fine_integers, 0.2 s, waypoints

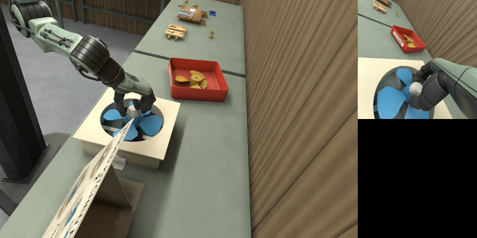R 494 -208 122, 1 0 -100, 81 58 0, 46, tips 19 23 149, 31 88 150, 8 89 150, -13 48 79. Camera 596 -814 657, 6 74 -67, 99 5 15
49389,-20798,12177,14291,27911,25,4608,1929,2336,14876,3054,8841,15018,828,8867,14968,-1329,4824,7941

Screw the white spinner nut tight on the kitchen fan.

49338,-20760,12166,13809,28255,119,4632,1935,2346,14877,3050,8824,15015,837,8926,14966,-1354,4839,7942
